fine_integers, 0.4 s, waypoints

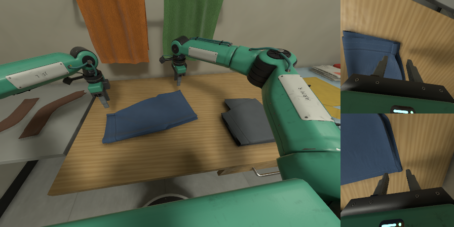R 764 -151 878, 15 0 -99, 98 14 15, 44. L 617 239 879, -1 0 -100, 99 14 -1, 48. Base. Head -9 46. Camera 136 -11 1251, 69 -11 -72, -15 -99 0
76379,-15137,87760,19788,22874,1467,4373,61735,23852,87907,-20500,-23692,72,4797,0,0,0,-1507,7989

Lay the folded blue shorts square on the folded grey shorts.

75846,-13397,87710,22621,20573,1162,8300,59269,20406,87898,-23153,-21090,79,8047,-20,-3,0,-1506,7998
